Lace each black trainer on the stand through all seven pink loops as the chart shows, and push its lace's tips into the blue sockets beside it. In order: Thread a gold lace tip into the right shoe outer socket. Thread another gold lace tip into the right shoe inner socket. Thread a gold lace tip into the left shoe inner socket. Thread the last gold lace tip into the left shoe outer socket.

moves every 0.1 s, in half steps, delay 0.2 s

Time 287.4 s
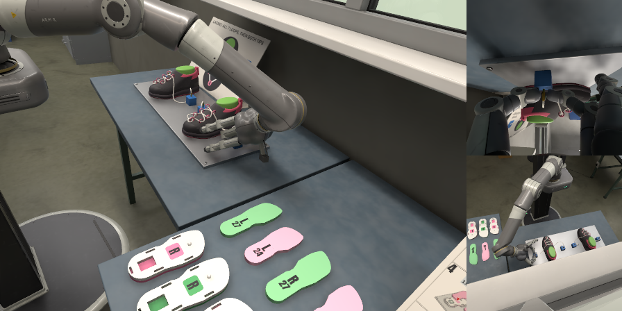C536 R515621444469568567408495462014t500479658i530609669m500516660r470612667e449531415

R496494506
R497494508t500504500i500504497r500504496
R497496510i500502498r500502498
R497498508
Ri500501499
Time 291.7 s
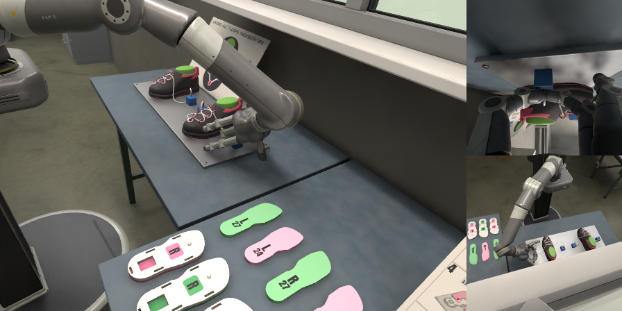C536 R515621446470568567407496462000t500488656i530600675m500509660r470595676e449530417

Rt500483502i500522485m500518500r500521488
R500502500t500483502i500519486m500520501r500520487
R500500500t500481503i500511491m500519502r500513490
R500498498t500484502i500505495m500509501r500509492
R502496496t500489502i500505496m500503500r500506495
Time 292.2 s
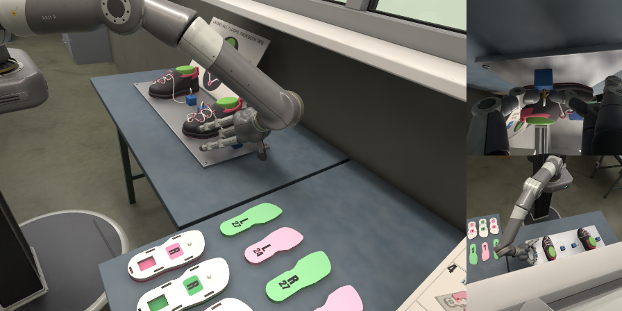C536 R515621446470568567408496462026t500476656i530620661m500525660r470617664e449530417

R505490492t500498501i500503497
R505486488500498498500t500502501i500503497
R497478484498498496500i500505496
R485468481494500494500i500505496
R470456478485500493500
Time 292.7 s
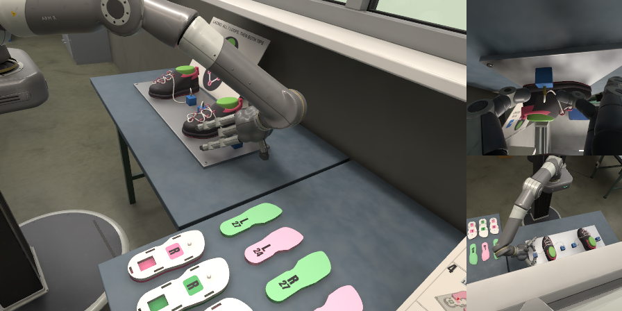C536 R515619444470569566408496461042t500465658i530618663m500531660r470625657e448528416

R458448475481500493500t500501500i500504496
R452444473479500493500i500502498
R452446471477500494500
R454448473477500494500
R458452475479500493500e447420520
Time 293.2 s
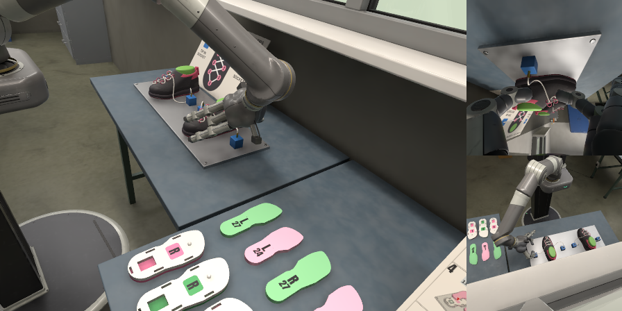C536 R506606436476580556407498463041t500467658i530624657m500531660r470625657e438500421

R467462480484498495500
R479476487490498499500
R492490497494500500500
hold
hold
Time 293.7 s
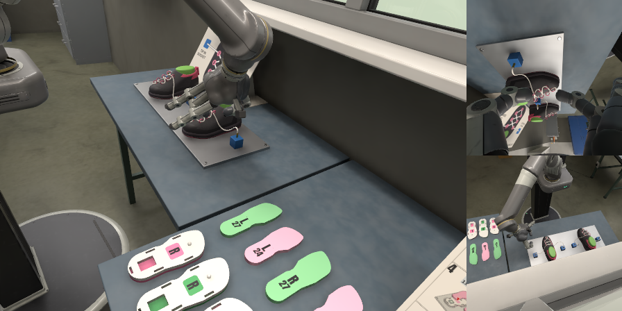C536 R497596431481588544407497464040t500467658i530624657m500531660r470625657e428486425

hold
hold
hold
hold
hold
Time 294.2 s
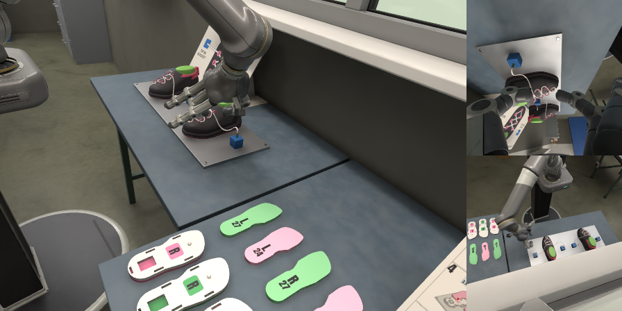C536 R497596431480588543407497464040t500467658i530624657m500531660r470625657e428486425

hold
hold
hold
hold
hold
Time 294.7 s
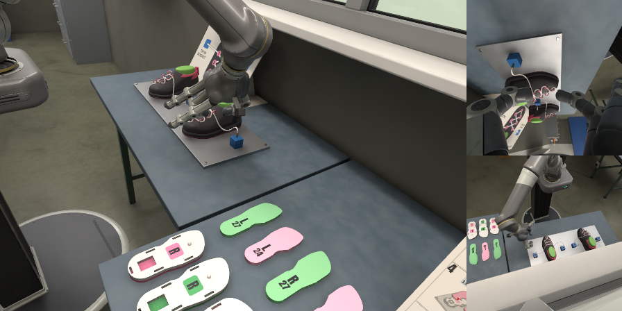C536 R497596431480588543407497464040t500467658i530624657m500531660r470625657e428486425

done
